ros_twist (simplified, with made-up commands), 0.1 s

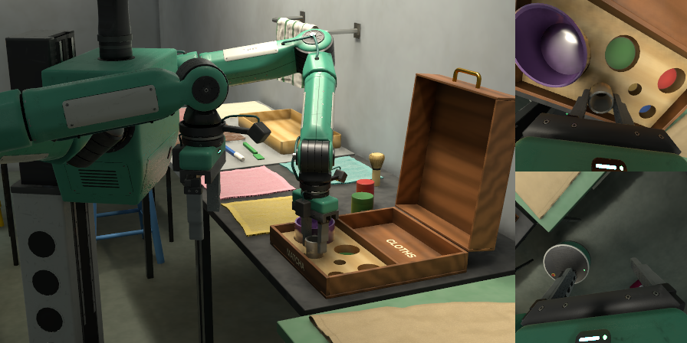R 364 -513 314, 0 0 -100, 0 -100 0, 110. L 491 12 54, 0 -1 -100, 70 -72 1, 43. Base. Camera 620 -1576 732, -15 94 -30, 99 16 -1

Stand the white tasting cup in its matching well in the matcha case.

right_twist: {linear: {x: 0.000, y: 0.000, z: 0.000}, angular: {x: 0.00, y: 0.00, z: 0.00}}
right_gripper: {position: 0.110}
left_twist: {linear: {x: 0.000, y: 0.000, z: 0.000}, angular: {x: 0.02, y: 0.01, z: 0.01}}
left_gripper: {position: 0.054}
cmd_vel: {linear: {x: 0.000, y: 0.000}, angular: {z: 0.00}}
